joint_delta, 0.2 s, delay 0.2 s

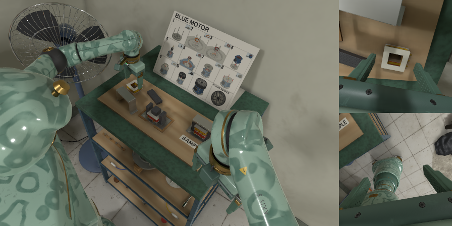R joints 125 49 -87 116 -110 128 -156, 398 -205 294, 0 0 -100, 0 -100 0, 110. L joints 66 56 -50 85 114 -123 -107, 522 412 61, -1 0 -100, -16 99 0, 79. Torso joints 297. Camera 168 -316 823, 39 50 -77, 82 -57 5

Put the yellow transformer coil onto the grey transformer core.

L489491502490480515488500
